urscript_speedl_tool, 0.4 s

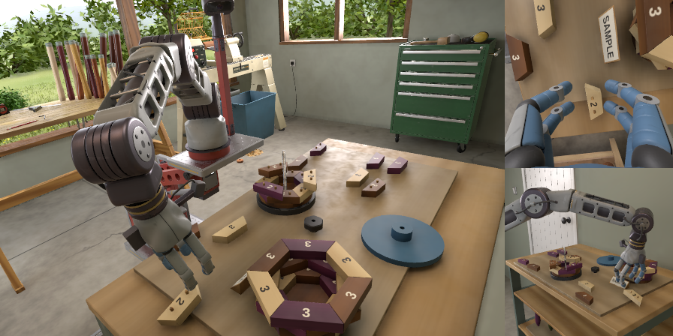R -147 384 425, 17 97 20, 68 3 -74, 48, tips 18 -32 146, 18 32 147, -18 32 146, -18 -32 146. Base. Camera 472, -4 43 90, 100 8 0

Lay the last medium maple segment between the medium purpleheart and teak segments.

speedl(in_tool([-0.097, 0.025, 0.045, -0.01, 0.04, -0.25]), a=5)
rq_move(158)
set_thumb([0.000, 0.000, 0.000])
set_index([0.000, 0.000, 0.000])
set_middle([0.000, 0.000, 0.000])
set_ring([0.000, 0.000, 0.000])
set_base([0.000, 0.000, 0.000])
